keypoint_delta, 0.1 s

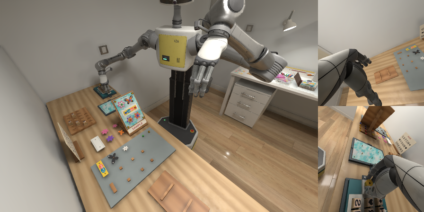R -511 658 1079, 0 100 0, 28 0 -96, 17, tips 16 34 134, 25 67 135, 7 67 135, -11 47 60. L 134 238 414, 0 100 0, 53 0 85, 104, tips 9 10 133, 25 -112 135, 7 -113 135, -11 -113 131. Base. Camera 712, -3 63 78, 100 4 0

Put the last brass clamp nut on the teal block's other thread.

R501502500506500486491500514t497511497i499495498m500495498r500499500 L500500500500500500500500500 B500500500
